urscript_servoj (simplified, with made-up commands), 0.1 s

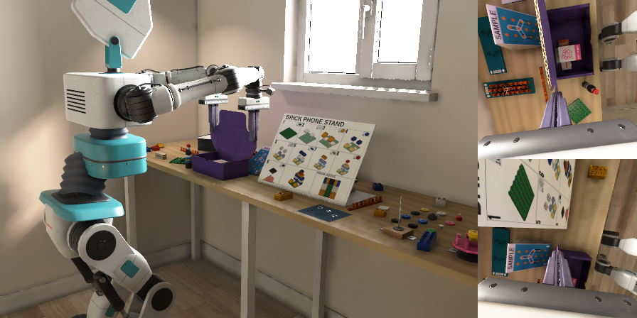R joints 104 11 -103 48 -73 92 -54, 603 -120 165, 0 0 -100, -100 -1 0, 2. L joints 96 17 -85 53 91 -99 -53, 601 154 166, 0 0 -100, -100 -1 0, 2. Torso joints 276. Base. Camera -599 -1511 480, 62 76 -21, 78 -63 1
right: servoj([1.8093, 0.1921, -1.7905, 0.8443, -1.2823, 1.6023, -0.9486])
right: rq_move(251)
left: servoj([1.6826, 0.2957, -1.4824, 0.9253, 1.5811, -1.7326, -0.9225])
left: rq_move(251)
set_torso([0.276])
set_base([0.000, 0.000, 0.0000])

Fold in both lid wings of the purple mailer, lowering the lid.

right: servoj([1.8142, 0.2026, -1.7945, 0.8705, -1.2779, 1.5975, -0.8523])
right: rq_move(249)
left: servoj([1.6941, 0.3067, -1.5081, 0.9501, 1.6063, -1.7213, -0.8272])
left: rq_move(247)
set_base([0.000, 0.000, 0.0002])
